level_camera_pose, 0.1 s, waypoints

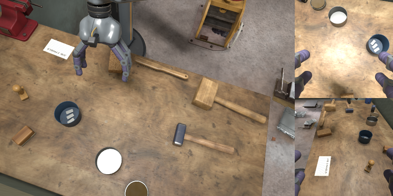R -555 562 552, 77 56 -30, -35 -3 -94, 151, tips 22 -87 176, 22 87 176, -22 87 176, -22 -87 176. L -100 586 343, -2 91 -41, -99 4 13, 125, tips 22 72 177, 22 -72 178, -22 -72 178, -22 72 178. Camera 1739, 6 92 39, 100 -7 0
R361640388577556470465497406151t500500500i500500500m500500500r500500500 L475647336498591459401504513125t500500500i500500500m500500500r500500500

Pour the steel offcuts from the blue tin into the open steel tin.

R361640388577556470465498406151 L469651335500589455400504508133t500503499i500497499m500497499r500503499
